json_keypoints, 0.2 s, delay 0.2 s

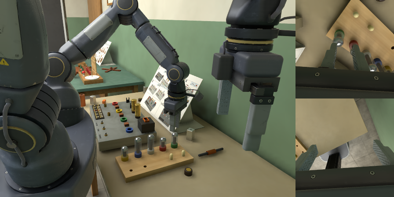R 421 -337 374, 0 0 -100, -21 -98 0, 110. L 487 108 126, 0 1 -100, -71 -70 0, 30. Base. Camera 205 -620 538, 21 91 -35, 97 -22 1
{"right": {"points": [420.9, -337.9, 493.8, 434.7, -273.9, 374.0, 406.8, -400.9, 373.5]}, "left": {"points": [487.1, 107.0, 246.4, 468.7, 90.4, 126.4, 504.4, 125.3, 126.5]}, "base": [0.0, 0.0, 0.000]}

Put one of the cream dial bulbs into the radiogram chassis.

{"right": {"points": [421.0, -338.5, 493.6, 434.8, -274.4, 373.8, 406.9, -401.4, 373.3]}, "left": {"points": [505.8, 53.1, 215.9, 496.5, 30.0, 95.8, 515.8, 76.0, 95.9]}, "base": [0.1, -0.1, 0.000]}
